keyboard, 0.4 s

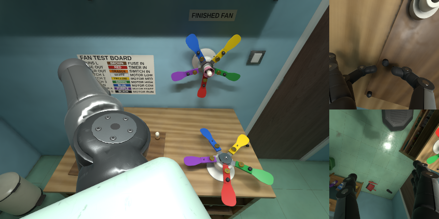R 541 331 -121, 0 100 0, -44 0 90, 126, tips 0 -75 145, 23 74 147, 0 74 147, -23 74 147. L -340 752 634, 0 100 4, 22 4 -97, 29, tips 0 24 129, 23 -103 129, 0 -23 130, -23 -103 129. Base. Head 64 42. Camera 784, 0 67 74, 100 0 0

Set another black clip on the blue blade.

L> f9
